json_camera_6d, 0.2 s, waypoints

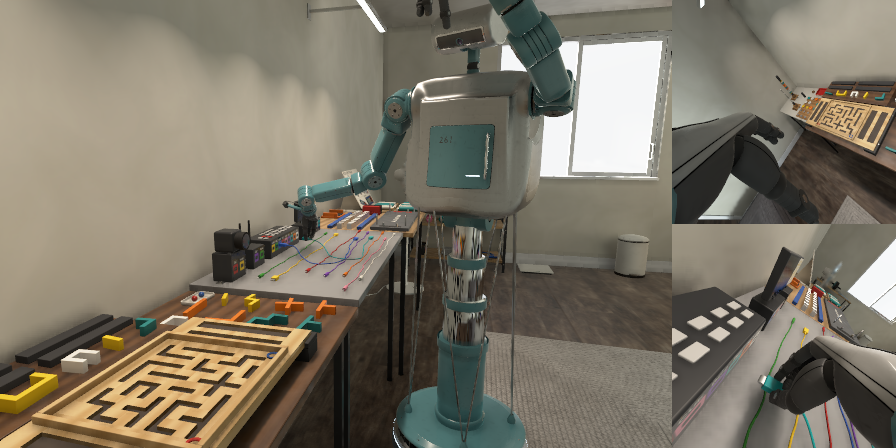R -123 55 1895, -14 96 25, 37 -18 91, 11, tips 14 33 124, 21 61 126, 4 57 125. L 197 -411 870, 0 98 18, 58 -15 80, 96, tips 15 12 123, 21 -106 124, 4 -106 125. Base. Camera 436, 0 -98 -18
{"right": {"position": [-0.123, 0.055, 1.895], "rotation": [-0.919, -0.220, 0.326, 0.367, -0.179, 0.913], "gripper": 0.011, "thumb": [0.014, 0.033, 0.124], "index": [0.021, 0.061, 0.126], "middle": [0.004, 0.057, 0.125]}, "left": {"position": [0.197, -0.411, 0.870], "rotation": [-0.817, -0.099, 0.569, 0.577, -0.147, 0.803], "gripper": 0.096, "thumb": [0.015, 0.012, 0.123], "index": [0.021, -0.106, 0.124], "middle": [0.004, -0.106, 0.125]}, "base": [0.000, 0.000, 0.000]}

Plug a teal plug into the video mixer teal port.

{"right": {"position": [-0.158, 0.053, 1.906], "rotation": [-0.922, -0.223, 0.317, 0.358, -0.176, 0.917], "gripper": 0.000, "thumb": [0.017, 0.052, 0.118], "index": [0.020, 0.047, 0.121], "middle": [0.004, 0.050, 0.122]}, "left": {"position": [0.197, -0.411, 0.870], "rotation": [-0.817, -0.098, 0.568, 0.576, -0.146, 0.804], "gripper": 0.096, "thumb": [0.015, 0.012, 0.123], "index": [0.021, -0.106, 0.124], "middle": [0.004, -0.106, 0.125]}, "base": [0.000, 0.000, 0.000]}
